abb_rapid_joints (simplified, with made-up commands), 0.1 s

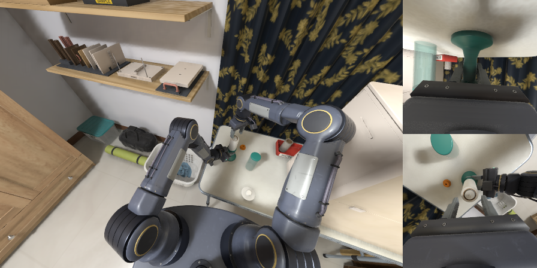R joints -2 49 15 74 -34 67 -8, 570 -128 248, 0 0 -100, -60 80 0, 54. L joints -18 83 -7 85 -38 -42 0, 572 -130 62, 54 -71 -45, 80 60 1, 31. Torso joints 532. Base. Camera 50 9 841, 64 8 -77, 13 -99 0
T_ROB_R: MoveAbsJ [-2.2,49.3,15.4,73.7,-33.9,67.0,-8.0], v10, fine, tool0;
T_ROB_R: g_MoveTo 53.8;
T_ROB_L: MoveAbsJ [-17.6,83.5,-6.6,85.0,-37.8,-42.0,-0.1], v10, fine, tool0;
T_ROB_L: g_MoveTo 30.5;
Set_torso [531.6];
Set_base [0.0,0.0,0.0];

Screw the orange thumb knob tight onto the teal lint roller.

T_ROB_R: MoveAbsJ [0.2,49.5,20.4,73.0,-37.3,69.5,-32.1], v200, fine, tool0;
T_ROB_L: MoveAbsJ [-17.6,83.8,-6.5,84.6,-37.9,-41.6,0.1], v30, fine, tool0;
T_ROB_L: g_MoveTo 0.0;
Set_base [-0.1,0.1,0.0];
